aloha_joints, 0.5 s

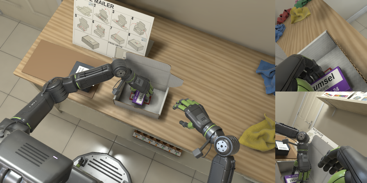R joints 37 65 -14 100 121 -69 -32, 457 -267 1084, 8 53 -84, 53 69 48, 50, tips 15 14 124, 21 79 125, 4 79 125, -13 79 122, -27 82 109. L joints 60 9 -59 65 74 -68 -38, 541 -54 854, 1 0 -100, -16 99 0, 48, tips 15 -14 124, 21 -76 126, 4 -77 125, -13 -77 122, -27 -87 110. Torso joints 409. Base. Camera 126 -263 2058, 32 18 -93, 48 -88 0
[1.054, 0.151, -1.027, 1.141, 1.286, -1.189, -0.661, 0.50, 0.015, -0.014, 0.124, 0.021, -0.076, 0.126, 0.004, -0.077, 0.125, -0.013, -0.077, 0.122, -0.027, -0.087, 0.110, 0.645, 1.134, -0.247, 1.737, 2.113, -1.199, -0.557, 0.52, 0.015, 0.014, 0.124, 0.021, 0.079, 0.125, 0.004, 0.079, 0.125, -0.013, 0.079, 0.122, -0.027, 0.082, 0.109, 0.409, 0.000, 0.000, 0.000]

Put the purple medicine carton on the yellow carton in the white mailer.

[1.047, 0.149, -1.028, 1.134, 1.282, -1.178, -0.666, 0.34, 0.015, -0.022, 0.123, 0.021, -0.071, 0.125, 0.004, -0.074, 0.124, -0.013, -0.076, 0.122, -0.028, -0.090, 0.109, 0.645, 1.133, -0.247, 1.734, 2.114, -1.200, -0.559, 0.52, 0.015, 0.014, 0.124, 0.021, 0.080, 0.125, 0.004, 0.079, 0.125, -0.013, 0.080, 0.122, -0.027, 0.082, 0.109, 0.409, 0.000, 0.000, 0.000]
